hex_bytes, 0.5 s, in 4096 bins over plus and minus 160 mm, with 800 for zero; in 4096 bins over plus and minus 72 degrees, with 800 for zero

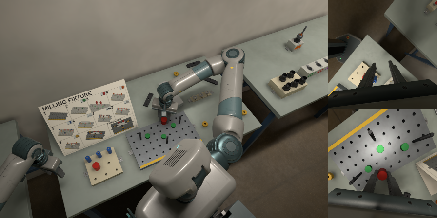R 42 1076 634, 0 100 0, -97 0 24, 33. L -434 977 296, 0 100 -1, -97 0 24, 47. Base. Camera 1136, 3 83 55, 100 -4 0

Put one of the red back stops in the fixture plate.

7FD7FB83D800800800D10800800800800800800A24800800800
